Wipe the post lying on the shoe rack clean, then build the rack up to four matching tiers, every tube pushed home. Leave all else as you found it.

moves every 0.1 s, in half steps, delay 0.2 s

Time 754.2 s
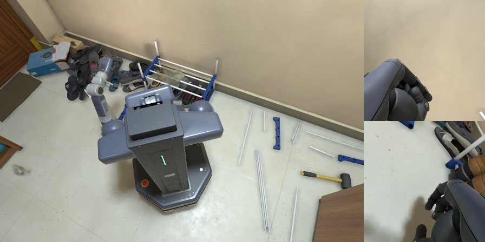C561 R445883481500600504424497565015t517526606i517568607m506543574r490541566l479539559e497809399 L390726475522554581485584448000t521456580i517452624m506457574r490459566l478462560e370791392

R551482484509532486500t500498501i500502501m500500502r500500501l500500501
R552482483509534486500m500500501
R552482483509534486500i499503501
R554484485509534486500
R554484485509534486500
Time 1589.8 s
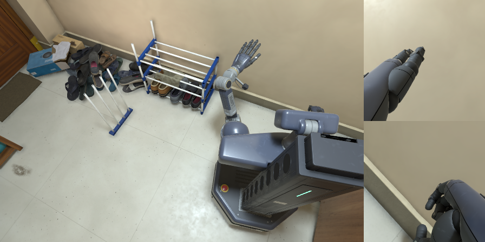C561 R705835436502598521513479597016t517525606i517569607m506543574r490540566l478539559e656810342 L582725466555554564465584459029t555396574i527357597m504347602r482355597l460377585e562790402

R564568452491516502500
R559568448491516502500
R555568443491516502500
R550568440491516502500
R546570435491516502500
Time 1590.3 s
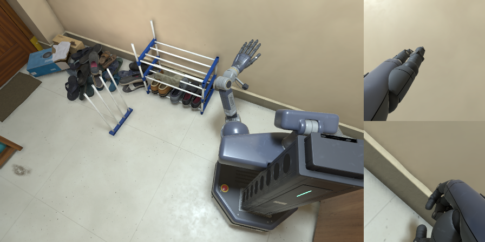C561 R723854423503599513528487595016t517525606i517569607m506543575r490540566l478539559e658810343 L582725466555554564465584459029t555396574i527357597m504347602r482355597l460377585e562790402

R539570433491516502500
R534568432491516502500
R528564434491514504500
R521548449492512503500
R515532466496508501500
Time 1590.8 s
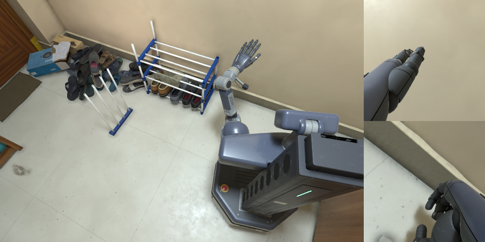C561 R735874405501600504542496591016t517525606i517569607m506543575r490540566l478539559e660810342 L582725466555554564465584459029t555396574i527357597m504347602r482355597l460377585e562790402

R507514482
hold
R500498500
hold
R502498499
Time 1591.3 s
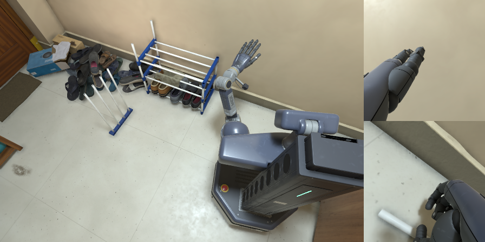C561 R738882396500600500547500588016t517525606i517569607m506543575r490540566l478539559e661809342 L582725466555554564465584459029t555396574i527357597m504347602r482355597l460377585e562790402

R507498490
R514498479500502500500
R518498474
R519498476500502500500
R511498484
hold
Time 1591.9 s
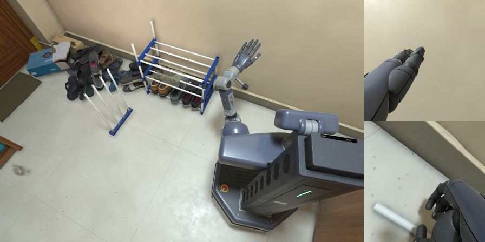C561 R741882392500600500548500588016t517525606i517569607m506543575r490540566l478539559e662809343 L582725466555554564465584459029t555396574i527357597m504347602r482355597l460377585e562790402

hold
R500500500
hold
R500500500
R500510500
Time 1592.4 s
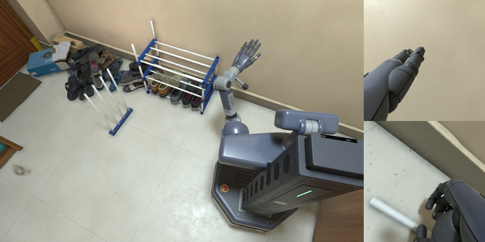C561 R742882390500600500549500587016t517525606i517569607m506543575r490540566l478539559e663809343 L582725466555554564465584459029t555396574i527357597m504347602r482355597l460377585e562790402

R500526500
R502540499500502500500
R502550499
R500548500
R500538500
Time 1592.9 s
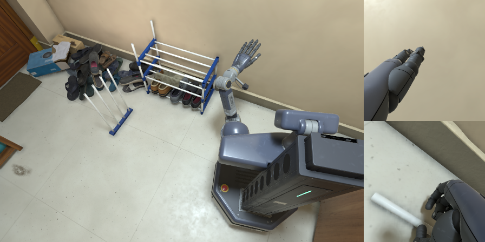C561 R743889390499600500549500587016t517525606i517569607m506543575r490540566l478539559e665808344 L582725466555554564465584459029t555396574i527357597m504347602r482355597l460377585e562790402

R500526500
R500516500
R500508500
Ri500500501
hold
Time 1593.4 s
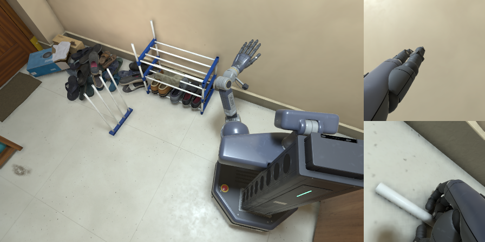C561 R743897390500600500549500587016t517525606i517569607m506543575r490540566l478539559e671806346 L582725466555554564465584459029t555396574i527357597m504347602r482355597l460377585e562790402

Rt500505500i500496501
hold
Ri500496501
R496504498500500500500i500496500
Rt500502500i500496500
Rt500499500i500496500
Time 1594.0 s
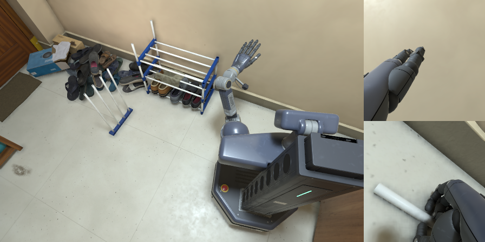C561 R743897391500600500549500587011t517529606i517566607m506543575r490540566l478539559e671806346 L582725466555554564465584459029t555396574i527357597m504347602r482355597l460377585e562790402

Rt500496501i501496501
Ri501496501
Ri501496501
Rt500499500i500495500
Ri500495500
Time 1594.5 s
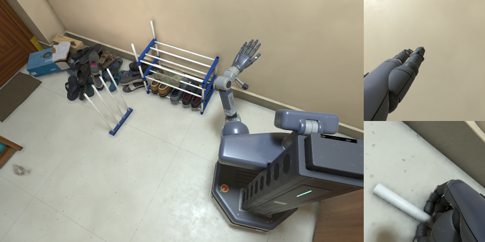C561 R743897391500600500550499587011t517527606i518562608m506543575r490540566l478539559e671806346 L582725466555554564465584459029t555396574i527357597m504347602r482355597l460377585e562790402

Ri500495500
Ri500495500
hold
Ri501495500
Ri501495500
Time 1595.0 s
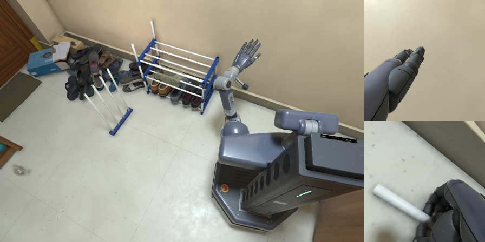C561 R743897391500600501550499587009t517527606i518557608m506543575r490540566l478539559e671806346 L582725466555554564465584459029t555396574i527357597m504347602r482355597l460377585e562790402

hold
Rt500504499i500497498m500500499
Rt501513495i502490493m500500497r500500498l501500498
Rt502519491i503484488r500500497
Rt502519491i504482488m500500497l501501497
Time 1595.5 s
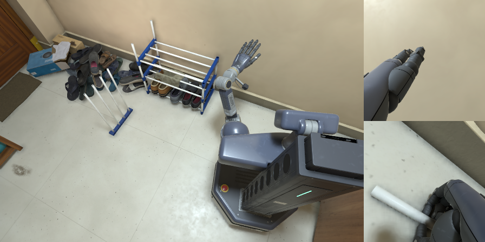C561 R743897391500600501550499587007t517528606i519555608m506543574r490540566l478539559e671806346 L582725466555554564465584459029t555396574i527357597m504347602r482355597l460377585e562790402

Rt502519490i504480487m500500497r500500497
Ri504480488m500500497r500500497l501501498
Rm500500497l500500498
Ri504480487m500500497r500500497l500500498
R496500498
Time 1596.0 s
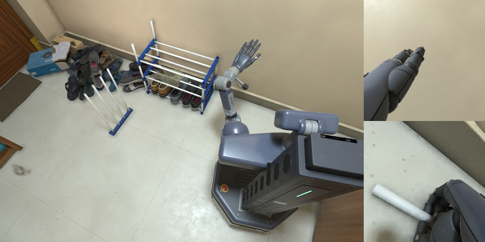C561 R743897391500600500550499587002t518532606i519556607m506544569r490540561l479540556e671806346 L582725466555554564465584459029t555396574i527357597m504347602r482355597l460377585e562790402

R496490498m500500497r500501497l500501498
R496470501
R496448505501500502500m500500497r500501498l500501498
R489434516505502504500
R480430530509504508500
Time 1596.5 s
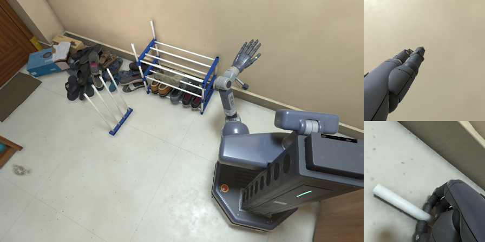C561 R742893391500600500550500587002t518533607i519556608m507544565r490541558l478541553e668807345 L582725466555554564465584459029t555396574i527357597m504347602r482355597l460377585e562790402

R471426545514504515500m500501499r500501499l500501499
R465424557518506517500
R462424562519508518500
R460426563520506520500r499501499
R460426563520506520500
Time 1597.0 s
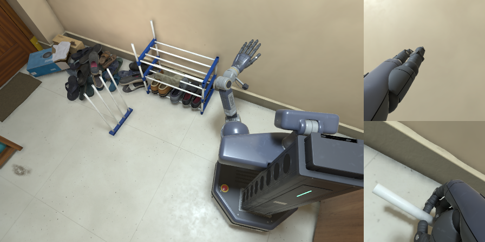C561 R735873402489599512554495584003t518533607i519556608m506545563r490542556l478542551e661809342 L582725466555554564465584459029t555396574i527357597m504347602r482355597l460377585e562790402

R460426563519508518500
R459424561519508518500
R460424560519506518500
R462426562520506520500
R462426562520508520500
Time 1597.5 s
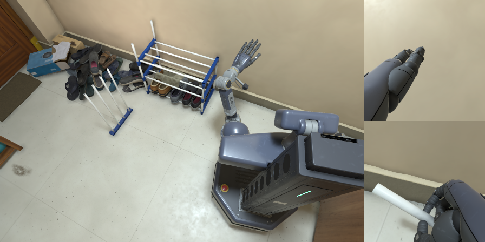C561 R723852420474592531561491579003t518533607i519556608m506545563r490543556l478542551e657810342 L582725466555554564465584459029t555396574i527357597m504347602r482355597l460377585e562790402

R460426563519508518500
R460426563520506517500
R457426560520506517500
R455426557520508520500
R452424549520508520500
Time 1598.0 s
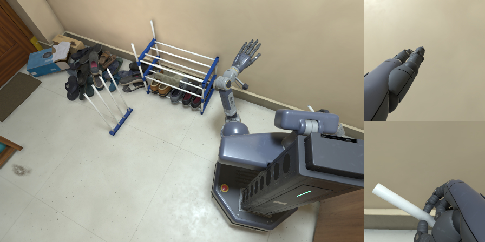C561 R712832438462579549568488573003t518533607i519556608m506545563r490543556l478542551e657809345 L582725466555554564465584459029t555396574i527357597m504347602r482355597l460377585e562790402

R446424538520506520500
R440424530520506520500
R435424527522508519500
R434422525522508519500
R434422522520508520500
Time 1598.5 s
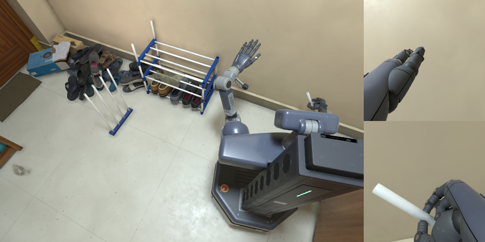C561 R696810451453560565575489565003t518533606i519556608m506545563r490543556l478542551e654810345 L582725466555554564465584459029t555396574i527357597m504347602r482355597l460377585e562790402

R434422522520508520500
R433422524521508521500
R433422524521508521500t502516490i505479485
R433424524520508520500
R433422524522508519500
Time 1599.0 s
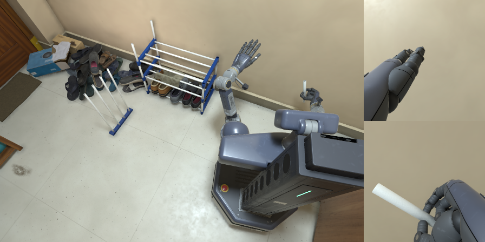C561 R678788458449536578582492557003t518533606i519556608m506545563r490543556l478542551e650810342 L582725466555554564465584459029t555396574i527357597m504347602r482355597l460377585e562790402

R433422524523506520500
R434424522520506520500
R437426523520508520500
R444436519518508517500 L499498498
R461454515511504512500
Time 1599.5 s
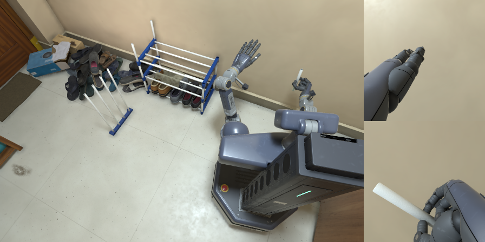C561 R659766465451511586587497550003t518533607i518556608m506545563r490543556l478542551e647810346 L582725466555554564465584459029t555396574i527357597m504347602r482355597l460377585e562790402

R478474507506502508500
R491490502
hold
hold
hold
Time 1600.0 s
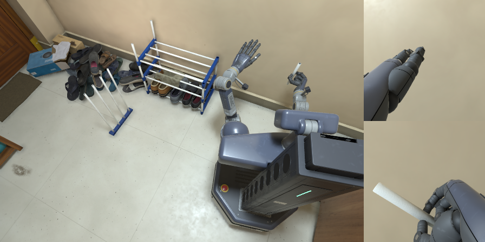C561 R652757468453500588588500547003t518533606i518556608m506545563r490543556l478542551e643808351 L582725466555554564465584459029t555396574i527357597m504347602r482355597l460377585e562790402

hold
Lt501501501i499503504m500501501
Lt502509507i493522520m499518514r500509508l500501501
Lt498522512i490554531m499571521r502547523l502521515
Lt487535512i492582525m501602490r506591506l510563514
Lt473544504i497573509m503586461r507591467l516580485
Lt470539495i500545498m503542455r506558450l513560462
Lt478527493l510525463
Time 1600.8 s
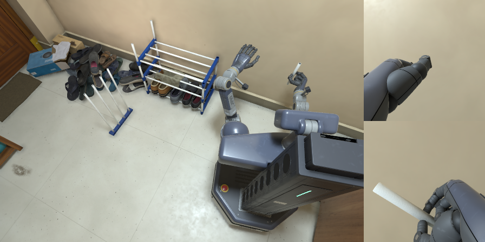C561 R652757468453500588588500547003t518533606i518556608m506545563r490543556l478542551e643808351 L582725466555554564465584459000t552415586i517405627m503415623r485402620l463401601e562790402

Lt491511496i500502499m500502493l504503484
Lt492504496i500498501m500500495r500500494l502500494
Lt496501497i500499500m500500496l500499496 B502504503
Rt500516490i505478484 Lt497500498i500499500 B506514512
Li500499500l500500498 B512527524
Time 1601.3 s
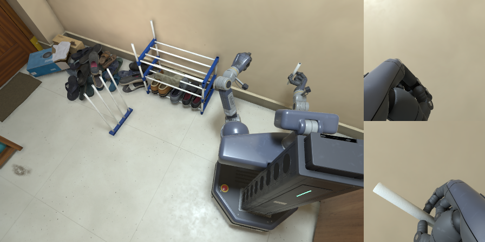C561 R652757468453500588588500547003t518533606i518556608m506545563r490543556l478542551e643808351 L582725466555554564465584459000t524456583i517452625m506457577r490460569l478462563e562790402

Lt499500498 B518539534
B521547540
Li499498501 B522550542
Lt500499499i499498501 B521548541
B518540535
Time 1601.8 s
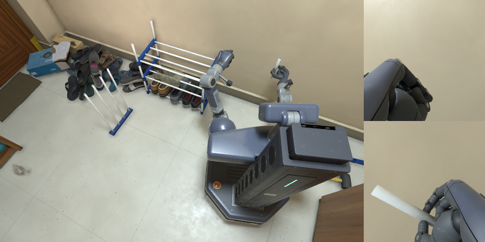C561 R623757483444500583583500556003t517533606i519556608m506545563r490543556l478542551e625808366 L553725475548554569469584456000t521457581i518454624m506456574r490460566l478461560e539790409

B513529525
B507515513
B504507508
B509512513
B519525524
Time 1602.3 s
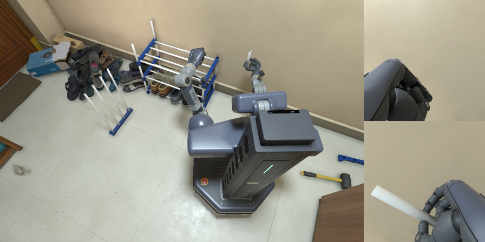C561 R587757497436500577577500564003t517533606i519556608m506545563r490543556l478542551e602808381 L518725481541554574475584453000t521456580i517453624m506456574r490460566l478461560e512790414

B527537535
B531543541
B532544543
B530542540
B525535534
